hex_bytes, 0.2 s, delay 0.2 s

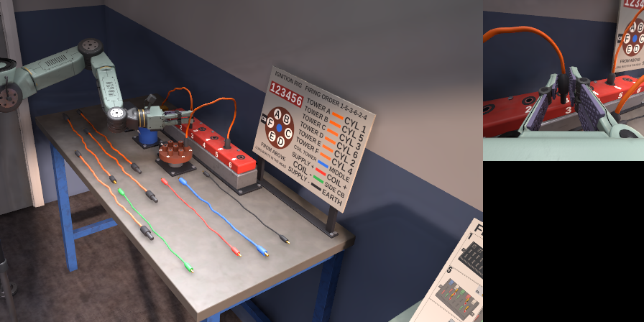R -142 753 1621, 96 -1 29, 29 0 -96, 18. Base. Camera 909, 3 50 87, 100 -7 0

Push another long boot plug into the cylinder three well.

7FB801875800800800FF1800800800
